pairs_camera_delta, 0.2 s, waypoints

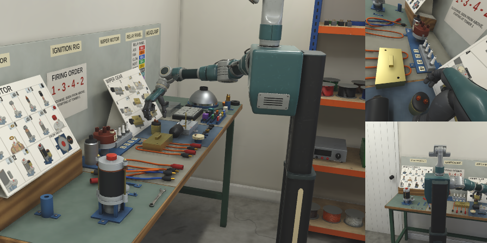R -124 -25 2079, 13 99 6, -81 14 -57, 71, tips 15 4 124, 24 90 125, 6 90 125, -10 40 66, -21 39 60. Base. Camera 656, 4 -96 -28

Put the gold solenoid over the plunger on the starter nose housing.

position x=-5 y=+21 z=+6 rotation rx=+0.1 ry=+0.0 rz=+0.1 grip=+1 thumb thumb_x=+0 thumb_y=+0 thumb_z=+0 index index_x=+0 index_y=+0 index_z=+0 middle middle_x=+0 middle_y=+0 middle_z=+0 ring ring_x=+0 ring_y=+0 ring_z=-1 little little_x=+0 little_y=+0 little_z=+0 | base forward=+0 left=+0 turn_left=+0.0
